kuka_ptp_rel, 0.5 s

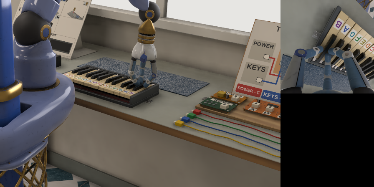R joints 10 34 -38 118 33 43 -147, 353 -255 58, -3 6 -100, 23 97 5, 13, tips 0 -21 146, 8 7 146, -9 7 145. Torso joints 515. Base. Camera -1140 -750 611, 89 29 -35, 33 -94 5

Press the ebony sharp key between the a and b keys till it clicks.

PTP_REL {A1 -2.93, A2 -0.69, A3 -3.18, A4 -2.13, A5 -4.13, A6 2.30, A7 4.96}
GRIP(25.3)
SET_thumb({thumb_x 0.0, thumb_y 2.9, thumb_z 0.8})
SET_index({index_x 4.7, index_y 1.2, index_z 0.4})
SET_middle({middle_x -3.7, middle_y 0.8, middle_z 1.4})
